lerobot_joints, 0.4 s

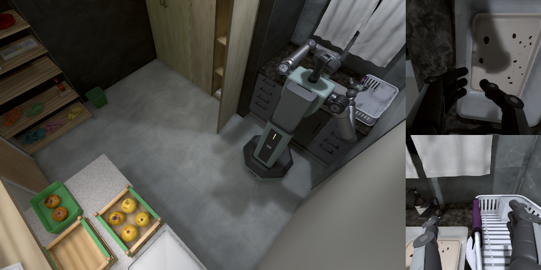R joints 1 41 -13 137 8 -55 123, 598 -263 1058, 98 1 -18, 2 -100 5, 126, tips 0 -75 145, 23 74 147, 0 74 147, -23 74 147. L joints 103 2 -116 75 -70 24 -19, 554 -1 884, -9 1 -100, 100 -2 -9, 22, tips 0 21 145, 23 -19 146, 0 -19 147, -23 -19 146. Torso joints 696. Base. Camera -1328 -232 2427, 38 36 -85, 69 -73 0
{"right_j1.pos": 1.1, "right_j2.pos": 41.0, "right_j3.pos": -12.6, "right_j4.pos": 137.1, "right_j5.pos": 8.0, "right_j6.pos": -54.8, "right_j7.pos": 122.6, "right_grip.pos": 100, "right_thumb_x.pos": 0.0, "right_thumb_y.pos": -75.3, "right_thumb_z.pos": 145.1, "right_index_x.pos": 23.0, "right_index_y.pos": 73.7, "right_index_z.pos": 146.7, "right_middle_x.pos": 0.0, "right_middle_y.pos": 73.7, "right_middle_z.pos": 146.7, "right_ring_x.pos": -23.0, "right_ring_y.pos": 73.7, "right_ring_z.pos": 146.7, "left_j1.pos": 103.5, "left_j2.pos": 2.1, "left_j3.pos": -116.2, "left_j4.pos": 75.0, "left_j5.pos": -70.2, "left_j6.pos": 24.2, "left_j7.pos": -18.6, "left_grip.pos": 18, "left_thumb_x.pos": 0.0, "left_thumb_y.pos": 21.0, "left_thumb_z.pos": 144.9, "left_index_x.pos": 23.0, "left_index_y.pos": -18.9, "left_index_z.pos": 146.5, "left_middle_x.pos": 0.0, "left_middle_y.pos": -18.9, "left_middle_z.pos": 146.8, "left_ring_x.pos": -23.0, "left_ring_y.pos": -19.2, "left_ring_z.pos": 146.5, "t1.pos": 696.1, "forward.pos": 0.0, "left.pos": 0.0, "turn_left.pos": 0.0}

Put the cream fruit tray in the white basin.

{"right_j1.pos": 1.2, "right_j2.pos": 41.0, "right_j3.pos": -12.6, "right_j4.pos": 137.0, "right_j5.pos": 7.9, "right_j6.pos": -54.8, "right_j7.pos": 122.7, "right_grip.pos": 100, "right_thumb_x.pos": 0.0, "right_thumb_y.pos": -75.3, "right_thumb_z.pos": 145.1, "right_index_x.pos": 23.0, "right_index_y.pos": 73.7, "right_index_z.pos": 146.7, "right_middle_x.pos": 0.0, "right_middle_y.pos": 73.7, "right_middle_z.pos": 146.7, "right_ring_x.pos": -23.0, "right_ring_y.pos": 73.7, "right_ring_z.pos": 146.7, "left_j1.pos": 107.2, "left_j2.pos": 4.9, "left_j3.pos": -113.2, "left_j4.pos": 81.4, "left_j5.pos": -71.1, "left_j6.pos": 20.8, "left_j7.pos": -15.0, "left_grip.pos": 18, "left_thumb_x.pos": 0.0, "left_thumb_y.pos": 21.3, "left_thumb_z.pos": 145.2, "left_index_x.pos": 23.0, "left_index_y.pos": -19.4, "left_index_z.pos": 145.9, "left_middle_x.pos": 0.0, "left_middle_y.pos": -18.8, "left_middle_z.pos": 146.8, "left_ring_x.pos": -23.0, "left_ring_y.pos": -19.6, "left_ring_z.pos": 146.6, "t1.pos": 696.1, "forward.pos": -0.1, "left.pos": -0.1, "turn_left.pos": 0.0}
